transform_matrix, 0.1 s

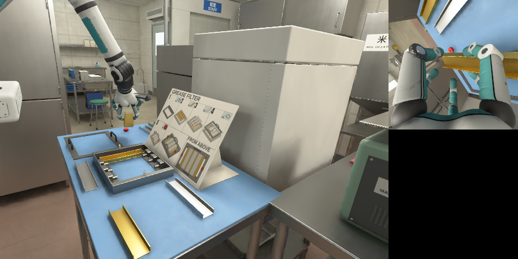R 561 155 143, 24 55 -80, -97 8 -24, 70, tips 0 -43 147, 42 -14 147, 25 36 147, -25 35 146, -41 -14 146. Base. Camera 221 -859 408, 56 77 -32, 82 -58 4
matrix: 0.066 -0.968 0.241 0.561 -0.832 0.080 0.548 0.155 -0.550 -0.237 -0.801 0.143; gripper: 0.070; thumb: 0.000 -0.043 0.147; index: 0.042 -0.014 0.147; middle: 0.025 0.036 0.147; ring: -0.025 0.035 0.146; little: -0.041 -0.014 0.146
base: 0.000 0.000 0.000

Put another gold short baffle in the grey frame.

matrix: -0.071 -0.925 0.373 0.546 -0.826 0.264 0.498 0.115 -0.560 -0.273 -0.782 0.157; gripper: 0.068; index: 0.038 -0.009 0.146; middle: 0.026 0.031 0.145
